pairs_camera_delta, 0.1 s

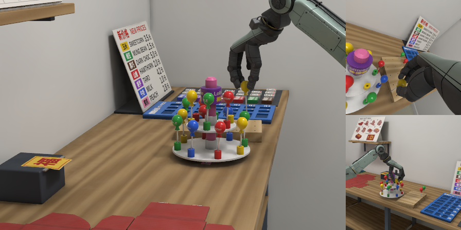R 199 -88 1575, 1 97 24, -58 -19 79, 20, tips 20 37 148, 31 76 149, 8 76 149, -13 51 67. Base. Camera 1324, -2 -97 -24

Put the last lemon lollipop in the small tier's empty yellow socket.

position x=-25 y=-12 z=-42 rotation rx=+0.2 ry=+6.9 rz=+1.2 grip=-15 thumb thumb_x=+1 thumb_y=+16 thumb_z=-4 index index_x=-1 index_y=-7 index_z=-2 middle middle_x=+0 middle_y=-9 middle_z=-3 ring ring_x=+0 ring_y=+0 ring_z=+0
